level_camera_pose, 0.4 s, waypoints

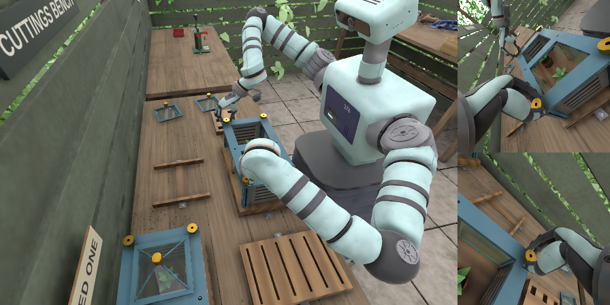R -12 524 729, 0 100 0, -99 0 -12, 17, tips 11 25 104, 20 55 106, 6 55 105. L 50 522 433, 0 100 -1, 28 -1 -96, 18, tips 13 -25 104, 20 -54 105, 6 -56 105. Base. Camera 690, -1 69 72, 100 1 0
R497631432500600500401500488017t500500500i500500500m500500500 L513631358500600499528499404018t500500500i500500500m500500500 B500500500

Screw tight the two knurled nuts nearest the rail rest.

R497631432500600500431500572003t502509498i499493498m500497499 L512631358499600500441499419002t500493498i500505499m500505498
